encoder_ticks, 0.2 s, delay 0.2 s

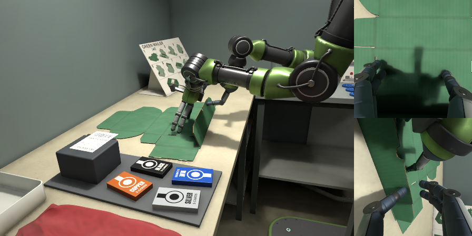R joints -22 -4 111 0 -97 22, 522 -75 83, 75 5 -66, 66 -4 75, 24, tips 0 -21 144, 12 21 147, -12 21 147. L joints -17 12 84 33 -71 96, 587 28 21, 32 4 -95, 0 -100 -4, 122, tips 0 71 147, 12 -72 147, -12 -65 149. Torso joints 654. Base. Camera 294 880 393, 32 -87 -37, -94 -33 -4
1793,2000,3311,2046,939,2299,24,0,-21,144,12,21,147,-12,21,147,1857,2181,3007,2423,1244,3139,122,0,71,147,12,-72,147,-12,-65,149,654,0,0,2048

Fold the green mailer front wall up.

1879,2096,3202,2195,884,2388,24,0,-20,145,12,21,147,-12,21,147,1863,2178,2977,2443,1259,3113,125,0,75,145,12,-72,147,-12,-62,150,652,0,0,2048
